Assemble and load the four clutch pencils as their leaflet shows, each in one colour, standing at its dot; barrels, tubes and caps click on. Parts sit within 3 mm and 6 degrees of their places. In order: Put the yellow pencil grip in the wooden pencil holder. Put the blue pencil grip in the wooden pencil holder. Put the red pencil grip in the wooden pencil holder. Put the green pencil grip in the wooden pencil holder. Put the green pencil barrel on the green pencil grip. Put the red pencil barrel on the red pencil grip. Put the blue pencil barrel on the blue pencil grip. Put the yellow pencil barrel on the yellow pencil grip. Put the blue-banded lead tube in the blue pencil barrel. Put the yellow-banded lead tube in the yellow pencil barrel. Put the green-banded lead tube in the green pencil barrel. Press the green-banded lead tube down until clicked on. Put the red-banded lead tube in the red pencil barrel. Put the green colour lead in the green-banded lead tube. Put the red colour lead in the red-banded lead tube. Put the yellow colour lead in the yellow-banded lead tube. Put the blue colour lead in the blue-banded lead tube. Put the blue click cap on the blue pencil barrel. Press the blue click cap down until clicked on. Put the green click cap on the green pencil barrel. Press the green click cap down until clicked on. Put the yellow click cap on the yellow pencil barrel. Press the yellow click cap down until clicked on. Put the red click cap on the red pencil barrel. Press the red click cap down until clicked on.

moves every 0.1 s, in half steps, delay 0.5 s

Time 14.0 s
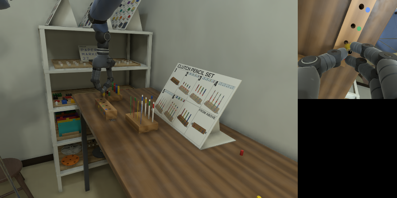C519 R443575497499600493434494425000t500489676i515515679m485506676e494439419

R497498503
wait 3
R499512502493500505500
R500528506489498509500
R500536506491498508500
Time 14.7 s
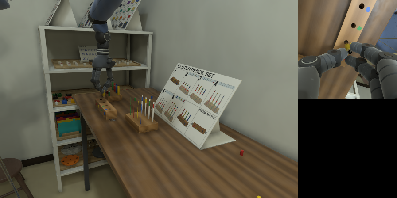C519 R443575497499600493434494425000t500489676i515515679m485506676e494439419

R500530503495500503500
R498528499
R496524499e499516510
R497522500
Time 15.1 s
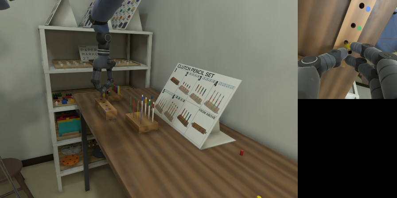C519 R443578498495599489435489425000t500489676i515515679m485506676e494442421

R497520500
R497514500
Rt500505498i500490496
hold
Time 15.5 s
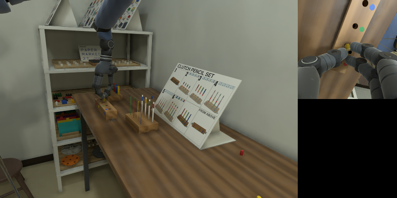C519 R443585498494599487435486425000t500489676i515515679m485506676e494447424

hold
Rt500504499i500491497
Rt500501500i500497499
Rt500499500i500501500m500501500
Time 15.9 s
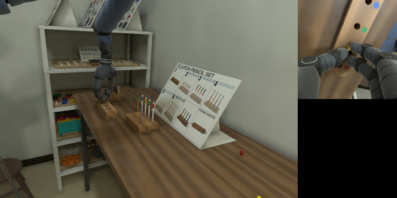C519 R443588498494599487435486425000t500489676i515515679m485506676e494449425

Rt500498499i500502500m500503500
Rt500497499i500503499m500504500
Rt500496499i500504499m500505500
Rt500491500i500507499m500510501
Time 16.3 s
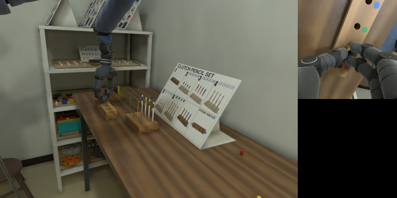C519 R443587498494599487435486425000t500488677i515515679m485506676e494448425

Ri500504500m500510502
Rt500495501i500501500m500508502
Rm500505501
hold
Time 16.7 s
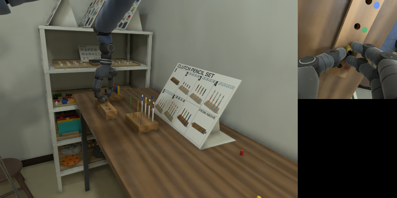C519 R443587498494599487435486425006t500485676i515518678m485509676e494448425

hold
hold
R497496500
R497492500t500499500
